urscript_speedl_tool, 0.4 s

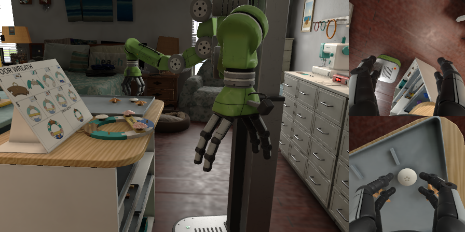R -228 301 1588, 1 100 -1, 92 -1 -40, 54, tips 18 -35 147, 18 35 147, -18 35 147, -18 -35 147. L 127 238 558, 0 100 0, -91 0 -42, 126, tips 18 74 147, 18 -74 147, -18 -74 147, -18 74 147. Base. Camera 359, 0 26 96, 100 -1 0

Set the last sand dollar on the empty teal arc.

speedl(in_tool([-0.002, 0.002, 0.005, 0.00, 0.00, 0.00]), a=5) # right
rq_move(146) # right
set_thumb([0.000, 0.000, 0.000]) # right
set_index([0.000, 0.000, 0.000]) # right
set_middle([0.000, 0.000, 0.000]) # right
set_ring([0.000, 0.000, 0.000]) # right
speedl(in_tool([0.000, 0.000, 0.000, 0.00, 0.00, 0.00]), a=5) # left
rq_move(0) # left
set_thumb([0.000, 0.000, 0.000]) # left
set_index([0.000, 0.000, 0.000]) # left
set_middle([0.000, 0.000, 0.000]) # left
set_ring([0.000, 0.000, 0.000]) # left
set_base([0.000, 0.000, 0.000])
